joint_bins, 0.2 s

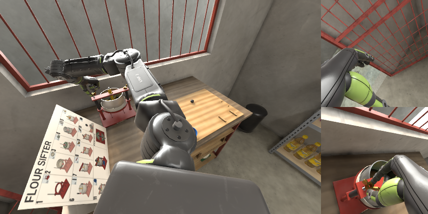R joints 108 61 -117 71 64 -90 106, 509 -582 238, 3 -3 -100, -10 -99 2, 3, tips 15 35 124, 16 61 126, 7 44 66, -10 42 59, -22 41 53. L joints 84 76 -38 125 83 -107 51, 375 343 416, 1 0 -100, -98 -17 -1, 96, tips 15 12 123, 21 -106 124, 4 -106 125, -13 -107 122, -28 -104 102. Torso joints 463. Base. Head -81 42. Camera 35 -83 639, 11 -74 -67, -99 -15 0

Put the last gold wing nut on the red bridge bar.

127 128 128 128 128 129 128 0 128 128 128 128 128 128 128 128 128 128 128 128 128 128 128 128 128 128 128 128 128 128 255 128 128 128 128 128 128 128 128 128 128 128 128 128 128 128 128 128 128 128 128 128
